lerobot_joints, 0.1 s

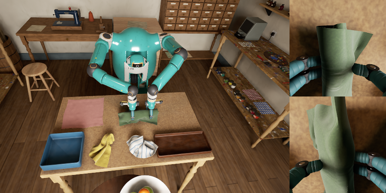R joints 83 33 -75 77 83 -83 -119, 507 -62 48, 0 0 -100, -100 0 0, 48, tips 0 -33 131, 12 32 132, -12 32 132. L joints 107 32 -115 78 -64 55 56, 504 65 47, 0 -2 -100, 100 1 0, 45, tips 0 32 130, 12 -31 132, -12 -31 132. Torso joints 486. Base. Camera 1303 -139 1000, -71 14 -69, 13 99 7
{"right_j1.pos": 82.5, "right_j2.pos": 33.0, "right_j3.pos": -74.7, "right_j4.pos": 77.3, "right_j5.pos": 82.5, "right_j6.pos": -82.7, "right_j7.pos": -119.1, "right_grip.pos": 38, "right_thumb_x.pos": 0.0, "right_thumb_y.pos": -32.8, "right_thumb_z.pos": 130.6, "right_index_x.pos": 11.5, "right_index_y.pos": 32.1, "right_index_z.pos": 132.4, "right_middle_x.pos": -11.5, "right_middle_y.pos": 31.8, "right_middle_z.pos": 132.4, "left_j1.pos": 106.9, "left_j2.pos": 31.9, "left_j3.pos": -115.2, "left_j4.pos": 78.4, "left_j5.pos": -64.2, "left_j6.pos": 55.0, "left_j7.pos": 56.2, "left_grip.pos": 36, "left_thumb_x.pos": 0.0, "left_thumb_y.pos": 31.6, "left_thumb_z.pos": 130.1, "left_index_x.pos": 11.5, "left_index_y.pos": -30.5, "left_index_z.pos": 131.7, "left_middle_x.pos": -11.5, "left_middle_y.pos": -30.7, "left_middle_z.pos": 131.9, "t1.pos": 486.3, "forward.pos": 0.0, "left.pos": 0.0, "turn_left.pos": 0.0}

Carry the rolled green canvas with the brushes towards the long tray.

{"right_j1.pos": 82.5, "right_j2.pos": 33.1, "right_j3.pos": -74.7, "right_j4.pos": 77.3, "right_j5.pos": 82.5, "right_j6.pos": -82.6, "right_j7.pos": -119.1, "right_grip.pos": 26, "right_thumb_x.pos": 0.0, "right_thumb_y.pos": -28.0, "right_thumb_z.pos": 128.8, "right_index_x.pos": 11.5, "right_index_y.pos": 28.2, "right_index_z.pos": 131.5, "right_middle_x.pos": -11.5, "right_middle_y.pos": 28.2, "right_middle_z.pos": 131.6, "left_j1.pos": 106.9, "left_j2.pos": 31.8, "left_j3.pos": -115.2, "left_j4.pos": 78.3, "left_j5.pos": -64.2, "left_j6.pos": 55.0, "left_j7.pos": 56.2, "left_grip.pos": 24, "left_thumb_x.pos": 0.0, "left_thumb_y.pos": 27.9, "left_thumb_z.pos": 128.8, "left_index_x.pos": 11.5, "left_index_y.pos": -28.2, "left_index_z.pos": 131.1, "left_middle_x.pos": -11.5, "left_middle_y.pos": -28.0, "left_middle_z.pos": 131.2, "t1.pos": 486.4, "forward.pos": 0.9, "left.pos": 3.7, "turn_left.pos": 0.0}
